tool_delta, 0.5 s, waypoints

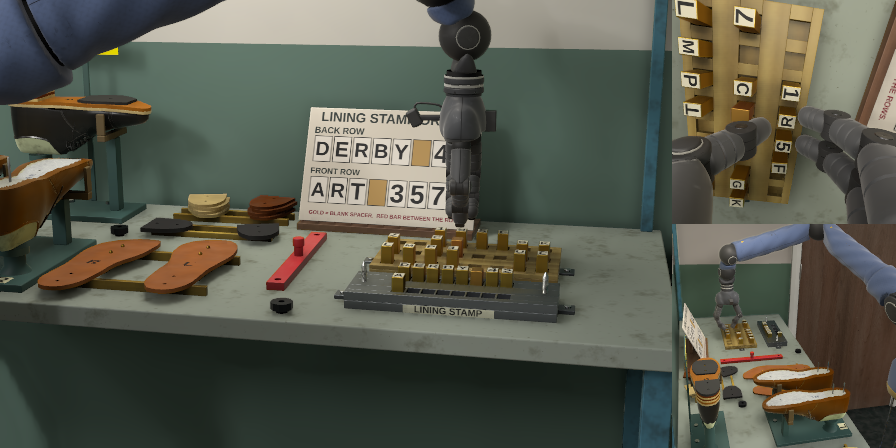R 190 415 1670, 0 100 -1, 16 1 99, 24, tips 0 -24 177, 15 22 178, -15 23 178. Base. Camera 1294, 0 25 97, 100 1 0

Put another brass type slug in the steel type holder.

R499502526499500503499t500500500i500499500m500500500 B500500500
